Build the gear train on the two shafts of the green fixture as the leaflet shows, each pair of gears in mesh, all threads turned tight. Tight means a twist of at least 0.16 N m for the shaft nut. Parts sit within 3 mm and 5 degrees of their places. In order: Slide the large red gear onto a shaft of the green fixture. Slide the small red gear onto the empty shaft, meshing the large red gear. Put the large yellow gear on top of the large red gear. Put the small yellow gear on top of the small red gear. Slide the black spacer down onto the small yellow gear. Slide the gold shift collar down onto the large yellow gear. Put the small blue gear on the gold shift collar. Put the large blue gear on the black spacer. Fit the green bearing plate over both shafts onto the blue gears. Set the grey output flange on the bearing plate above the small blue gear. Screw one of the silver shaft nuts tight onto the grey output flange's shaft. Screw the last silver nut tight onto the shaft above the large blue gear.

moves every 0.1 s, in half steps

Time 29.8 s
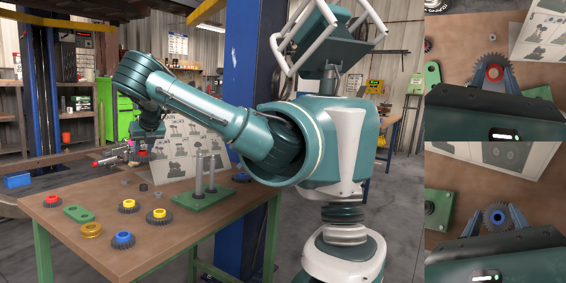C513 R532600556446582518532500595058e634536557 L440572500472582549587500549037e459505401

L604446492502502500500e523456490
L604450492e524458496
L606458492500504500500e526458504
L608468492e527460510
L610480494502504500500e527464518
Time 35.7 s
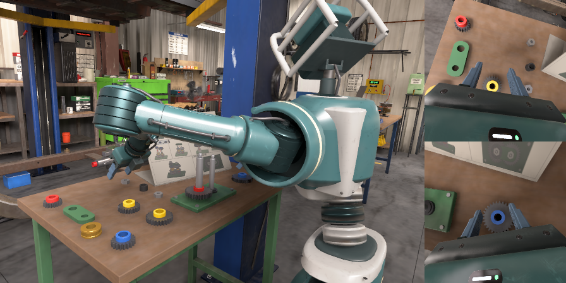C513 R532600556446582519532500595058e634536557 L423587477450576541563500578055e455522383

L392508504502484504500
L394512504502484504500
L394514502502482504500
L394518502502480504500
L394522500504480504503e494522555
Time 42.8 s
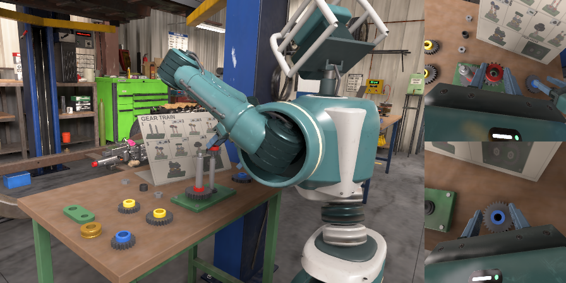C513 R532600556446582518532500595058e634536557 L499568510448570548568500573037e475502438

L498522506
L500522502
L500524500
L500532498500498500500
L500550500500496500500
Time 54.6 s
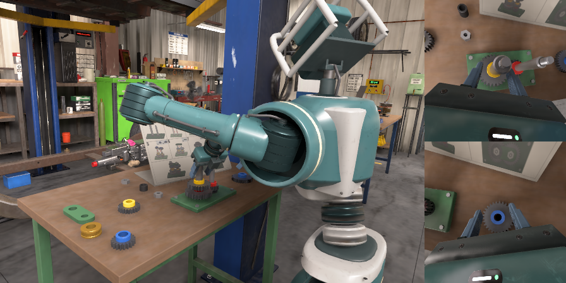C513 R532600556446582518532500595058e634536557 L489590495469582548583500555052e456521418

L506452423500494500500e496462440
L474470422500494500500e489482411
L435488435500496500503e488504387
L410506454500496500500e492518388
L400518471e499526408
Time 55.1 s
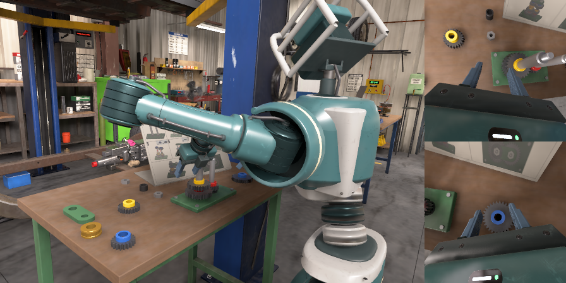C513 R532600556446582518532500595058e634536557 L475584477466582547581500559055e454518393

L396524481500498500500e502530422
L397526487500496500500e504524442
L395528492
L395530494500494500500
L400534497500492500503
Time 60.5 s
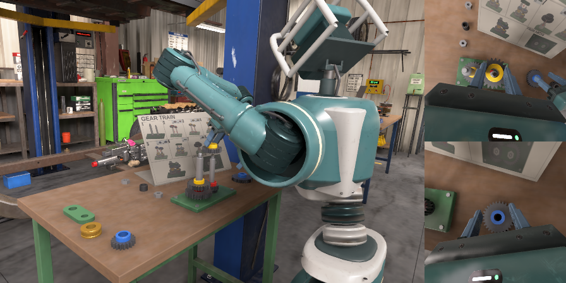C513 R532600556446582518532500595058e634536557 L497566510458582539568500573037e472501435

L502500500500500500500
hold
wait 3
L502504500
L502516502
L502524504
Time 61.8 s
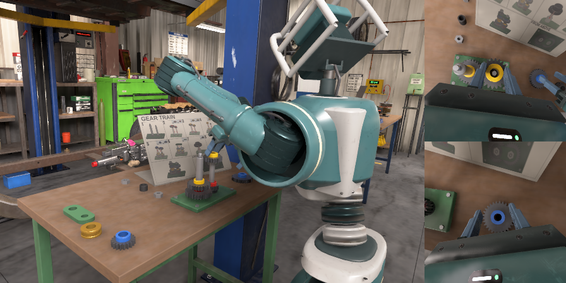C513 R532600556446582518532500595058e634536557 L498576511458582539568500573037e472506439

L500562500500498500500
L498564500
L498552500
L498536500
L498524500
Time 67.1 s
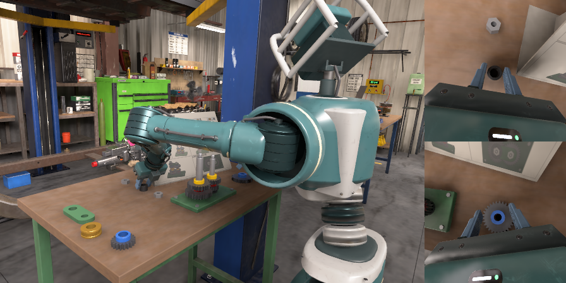C513 R532600556446582518532500595058e634537557 L434612516462582543575500566036e457536424

hold
hold
hold
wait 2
L506474500
L516446499
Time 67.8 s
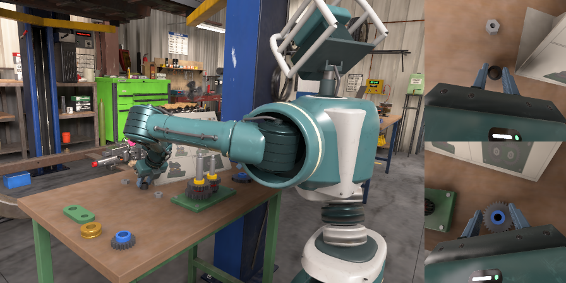C513 R532600556446582518532500595058e634537557 L435608516462582544575500566030e456535424

L536424495e499450486
L558416494e503442488
L570416493e507440491
L576422491e510446493
L579424490
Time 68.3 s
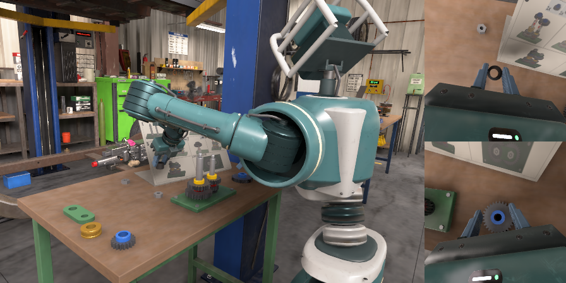C513 R532600556446582518532500595058e634537557 L452586514462582544575500566030e458520420

L586428492
L590434491
L594440491
L595446489
L599454489498500500500e530456526
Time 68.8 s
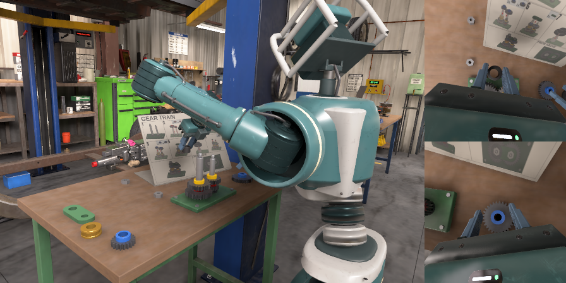C513 R532600556446582518532500595058e634537557 L474571512462582544575500566030e462509423

L602470491e535462536
L602486493e535472542
L580506496e527486540
L554516498
L528514500
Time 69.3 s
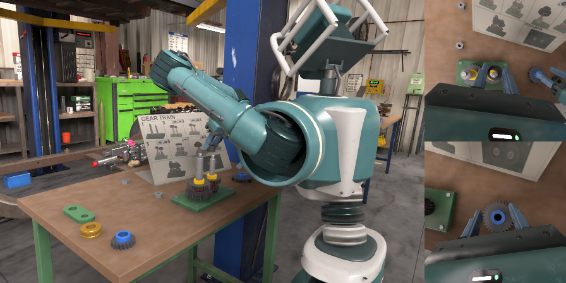C513 R532600556446582518532500595058e634536557 L497568510462582543575500566030e470502433

L510506499
L502500500
hold
hold
L500500500
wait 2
L502506500
L502518502
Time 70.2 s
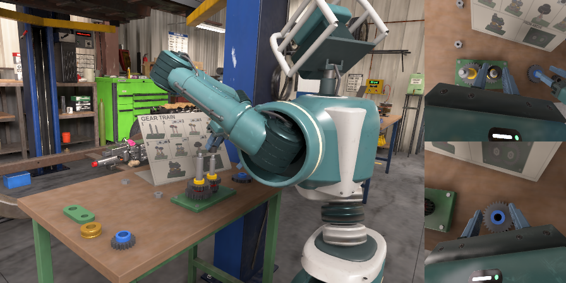C513 R532600556446582518532500595058e633536557 L498569510462582543575500566030e471503434

L502526504
L502526502
L500524500
L500524500
L500534500
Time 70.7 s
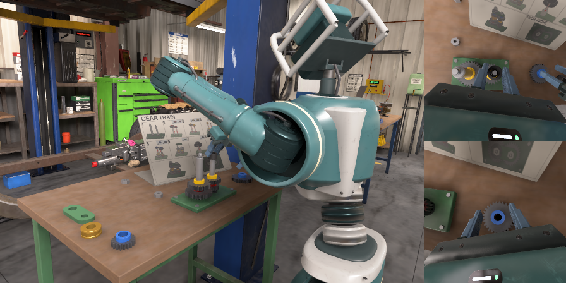C513 R532600556446582518532500595058e633536557 L499576511462582543575500566030e470506436

L500550500
L500556500
L500552500
L500542500
L500530500
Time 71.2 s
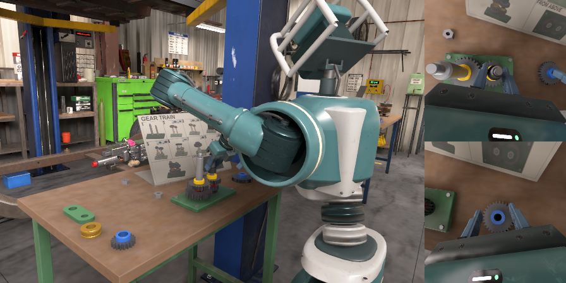C513 R532600556446582518532500595058e633536557 L499589511462582543575500566030e470514440

L500516500
hold
hold
L500504498498502500516
L500502498
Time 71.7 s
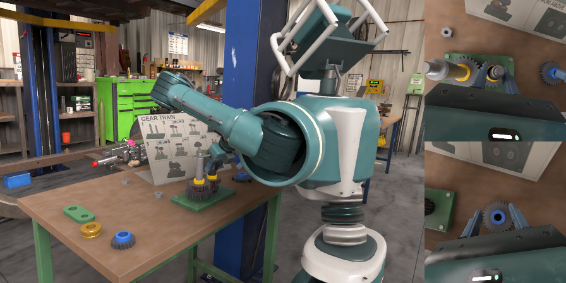C513 R532600556446582518532500595058e633536557 L499591511462582543575500566034e469515441

L500500500500500500500
hold
L500498500
hold
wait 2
L506474494
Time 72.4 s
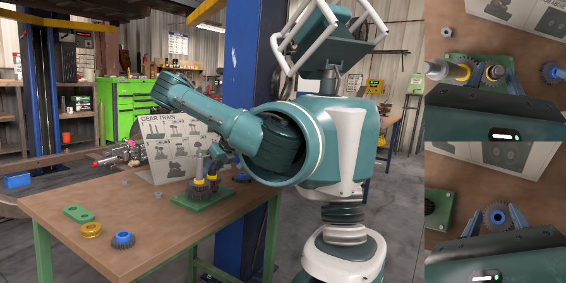C513 R532600556446582518532500595058e633536557 L499591511462582543575500566046e469515441

L515446483
L523428464500504500500
L528426446500510500500e497448454
L511432431500514500500e485450429
L488444423500516500500
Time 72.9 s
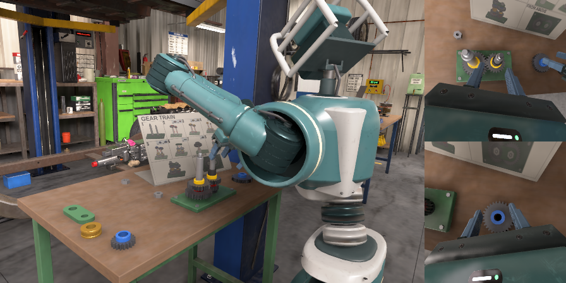C513 R532600556446582518532500595058e634536557 L503574500465582546580500561046e468504430

L460464421500516500500
L436484424498514500504
L421502432498512498500
L415516440500512500500e472542364
L412524446500510500503e487546371
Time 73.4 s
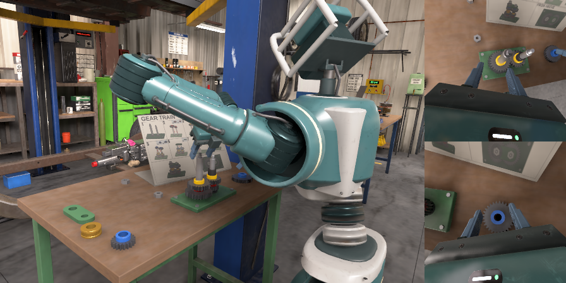C513 R532600556446582518532500595058e634536557 L489569482471582550586500551050e458508395

L412526450498510500505e497552382
L410530452498510500500e506556391
L410534454500508500500e515550405
L410534454500508500500
L412532454500510502505
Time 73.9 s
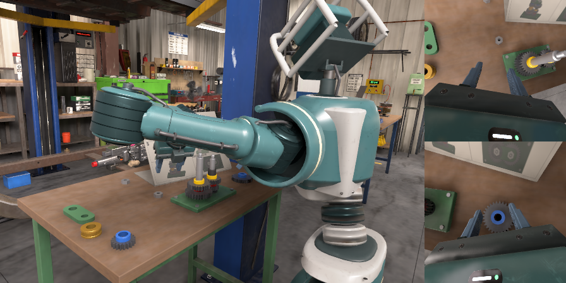C513 R532600556446582518532500595058e634536557 L462579467476582552591500542055e460522366

L414534452500510502500
L414536450500510500504
L414536448500510500500
L414536448500512502503
L418536446500512502500
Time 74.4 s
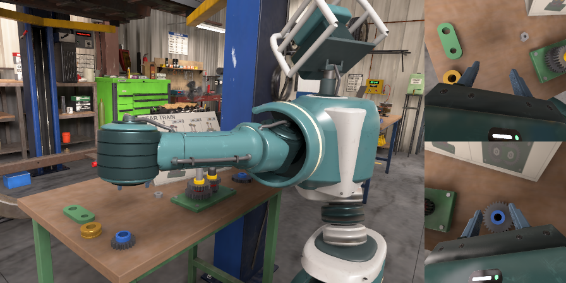C513 R532600556446582518532500595058e634536557 L439588453482582555595500532067e467533351

L422536444500512500505
L422538442500512500500
L428536443498514502500
L442530452498512502500
L459522465500508502500
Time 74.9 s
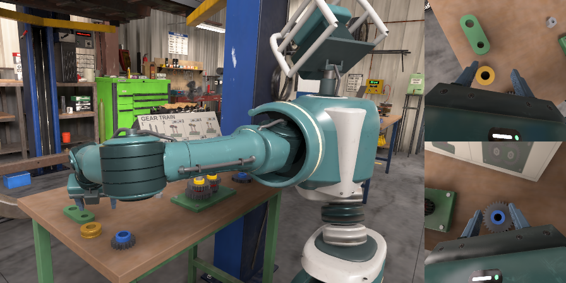C513 R532600556446582518532500595058e634536557 L420598438488582556598500521072e469536348

L478514480e500496504
L491506493500502500503
hold
hold
hold
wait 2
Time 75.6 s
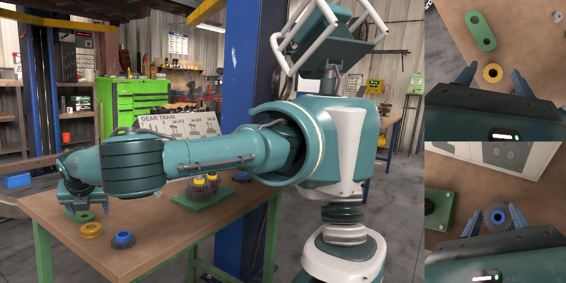C513 R532600556446582518532500595058e633536557 L417600435489582557598500519075e469535348

L500520500
L500542502
L500548502
L500542502
L502538500
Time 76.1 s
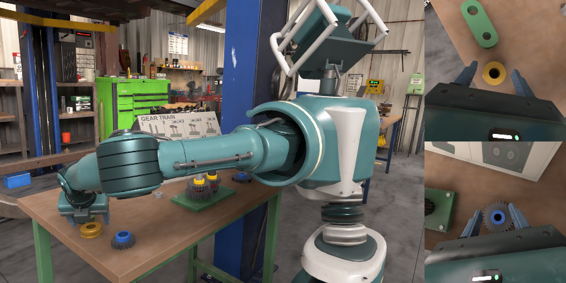C513 R532600556446582518532500595058e633536557 L417609436489582557598500519075e467537351

L500532500
L500520500
hold
hold
L500498500500500500468
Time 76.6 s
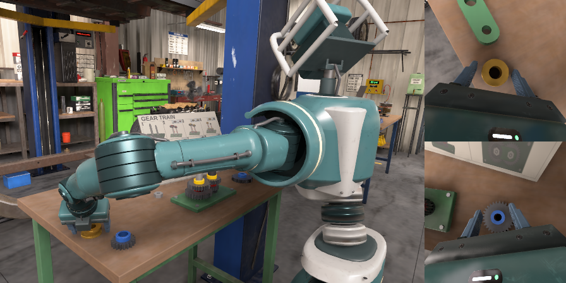C513 R532600556446582518532500595058e633536557 L417614436489582557598500519075e466537352

L500500500
hold
hold
hold
hold
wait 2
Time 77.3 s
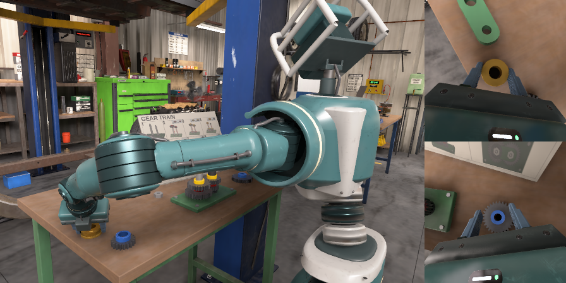C513 R532600556446582518532500595058e633536557 L417614436489582557598500519053e466537352

L504476502
L511450507
L528430522
L547424535
L555424544500498500500
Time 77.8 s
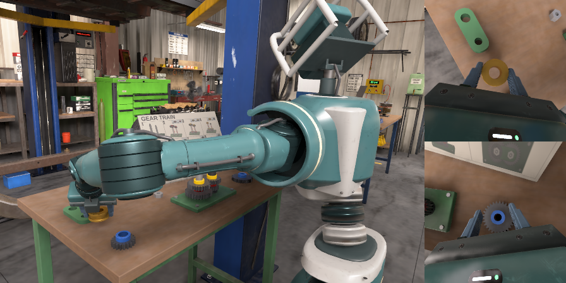C513 R532600556446582518532500595058e633536557 L423600440489582556598500519053e469536349

L560432548
L564438553500498500500e495480510
L566442555500498500500e489472517
L566442555500496500500e486472523
L568446555
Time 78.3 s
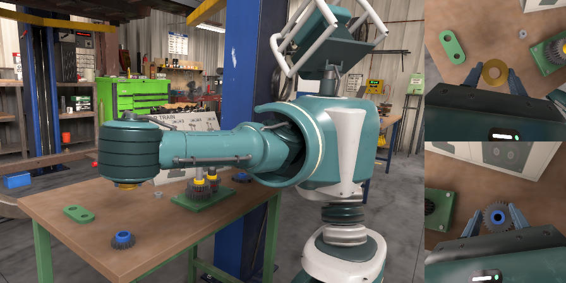C513 R532600556446582518532500595058e634537557 L440583455487582556597500522053e467530352

L568450557500496500500
L568452559
L570454559502496498500
L571454561502496498500
L571458561500496500500e483446573
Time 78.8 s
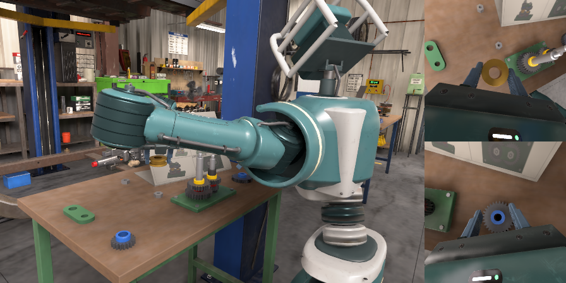C513 R532600556446582519532500595058e634537557 L459571471485582556597500526053e460520366

L573462563500496500500e488440581
L575468565500494500500e492444589
L575474565500492500500e497450594
L573486565500492500500e505454600
L571496563502492500500e511460601
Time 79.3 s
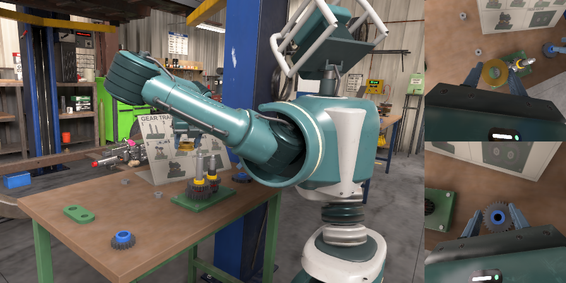C513 R532600556446582519532500595058e634537557 L479563489481582554595501532053e459505391

L554508550502492500500
L534514532502494500500
L517512515
L506504506
L502500502
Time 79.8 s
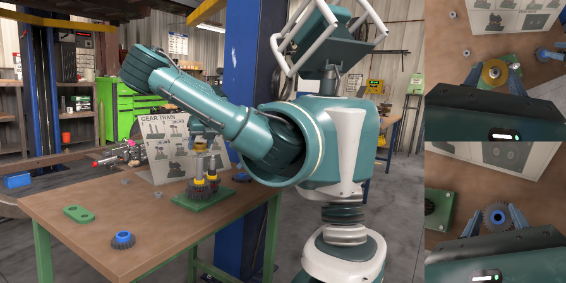C513 R532600556446582518532500595058e634536557 L487566497479582554593500536053e461502405

hold
hold
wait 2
L502506500
L504516502
L504522504
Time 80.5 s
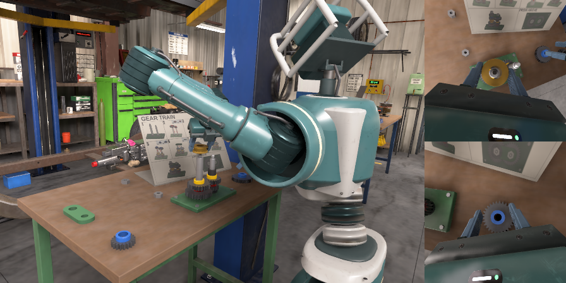C513 R532600556446582518532500595058e634536557 L488568497479582554593500536053e460503406

L502522502
L502522500
L500522500
L500528500
L500542498
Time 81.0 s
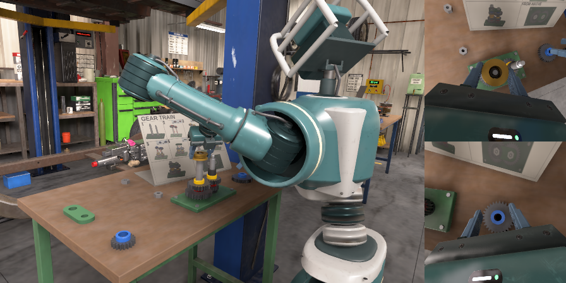C513 R532600556446582518532500595058e634536557 L488575497479582554593500536053e459507408

L500556500
L500560500
L500558500
L500548500
L500536500
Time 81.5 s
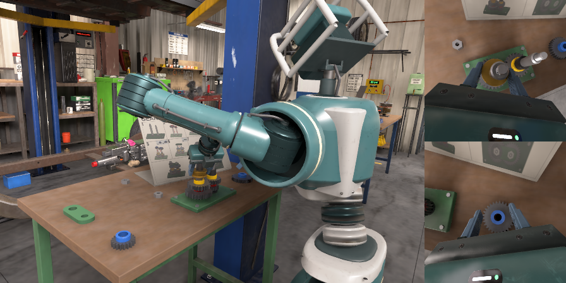C513 R532600556446582518532500595058e634536557 L488589497479581554593500536053e456517413

L500524500
L500514500
hold
hold
L500502500498500500515
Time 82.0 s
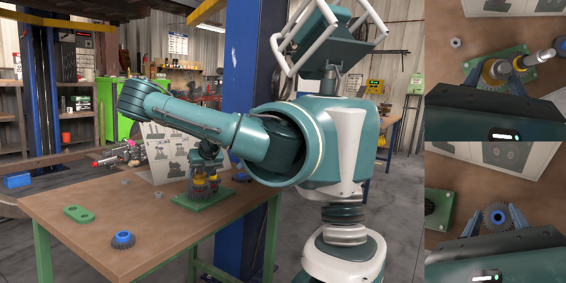C513 R532600556446582518532500595058e634536557 L488593497479581554593500536055e456519413

hold
L500500500
hold
hold
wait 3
L503472490
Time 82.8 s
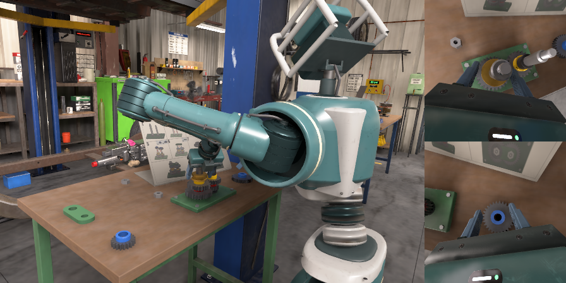C513 R532600556446582518532500595058e634536557 L488593497479582554593501536068e456519414

L504448476500500500497e504464468
L496444446e501462434
L484454421500498498500e497476400
L463474408e499498378
L445492410500496500496e502520365
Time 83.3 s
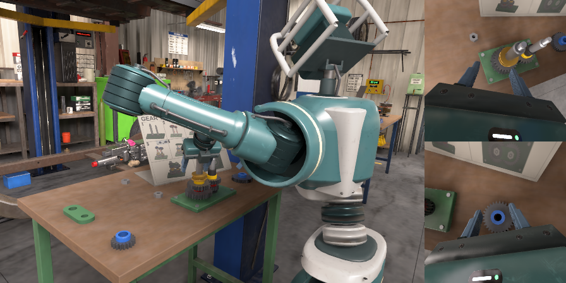C513 R532600556446582518532500595058e634536557 L485581481479582554593500536065e456513393

L434506415e512534365
L430514417500496500500e524542366
L430518421e535554375
L430522423500496500497e544570383
L428526419498494500500
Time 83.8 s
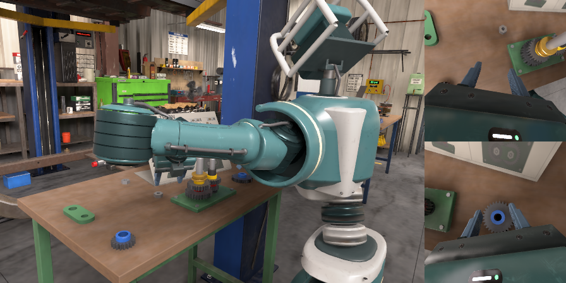C513 R532600556446582518532500595058e634536557 L464585457477581553592500540058e464526357

L432528417498492500500
L434530419500492500500
L436534418500492500500
L440538416498490500500
L444538418498488502500
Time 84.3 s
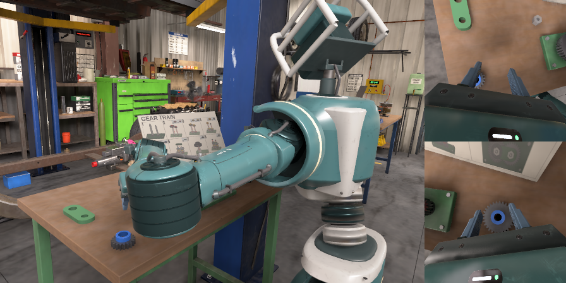C513 R532600556446582518532500595058e634536557 L447594434473582551588499547058e482541336

L455532433500490502500
L470524452500492500500
L484514473
L493504490
L498500498
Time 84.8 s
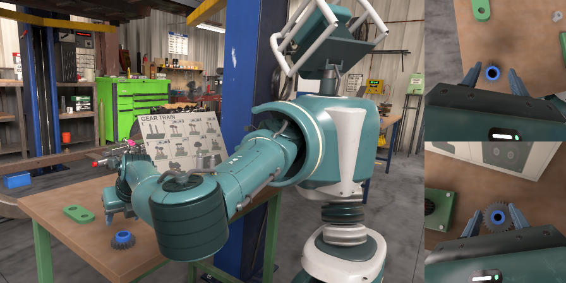C513 R532600556446582518532500595058e634536557 L441599425470582550586500552058e490545330

hold
hold
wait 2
L500516502
L500532502
L498538500
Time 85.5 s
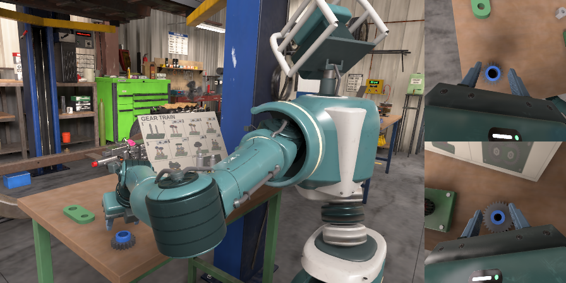C513 R532600556446582518532500595058e633536557 L441603425471582549586500551058e489545331

L500536500
L500530500
L500526500e490488503
L500514500
hold
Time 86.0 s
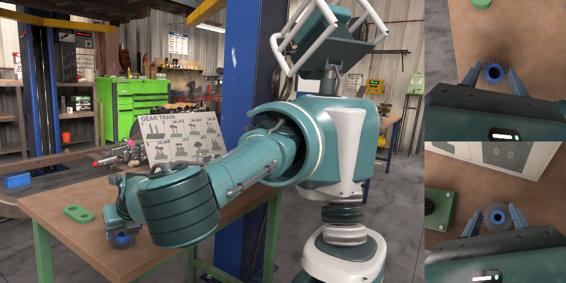C513 R532600556446582518532500595058e634536557 L441610425471582549586500551058e487542332

hold
L500500500500500500468
hold
hold
hold
